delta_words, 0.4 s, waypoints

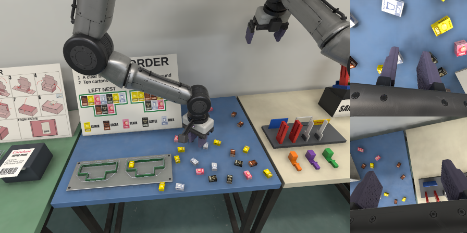R 301 252 743, -2 93 37, 100 0 6, 94. L 49 526 510, 0 100 0, -74 0 67, 32. Base. Camera 576, -4 63 78, 100 6 0

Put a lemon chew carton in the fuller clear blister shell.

R right 0 L right 71 down 10 away 21 ccw 15 B500500500
